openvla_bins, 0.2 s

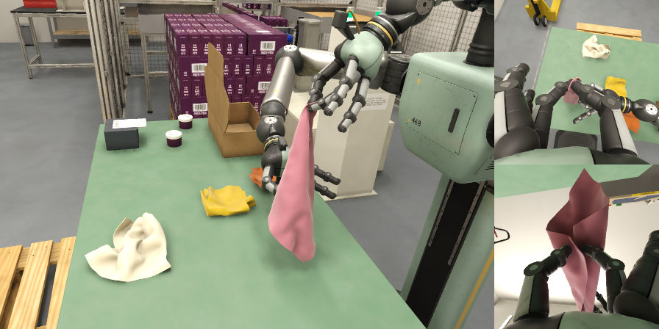R 93 64 776, 13 65 -75, 99 -4 14, 12, tips 0 -16 145, 23 102 129, 0 14 147, -23 101 131. L 123 -114 654, -69 72 11, -35 -46 82, 0, tips 0 1 142, 23 -77 145, 0 -9 149, -23 -78 145. Base. Camera 587, 4 -88 -48

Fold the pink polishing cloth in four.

129 128 128 128 128 128 6 128 130 128 128 128 128 128 126 128 128 128 128 128 128 128 128 128 128 0 128 128 128 128 128 128 128 128 128 128 128 128 128 128 128
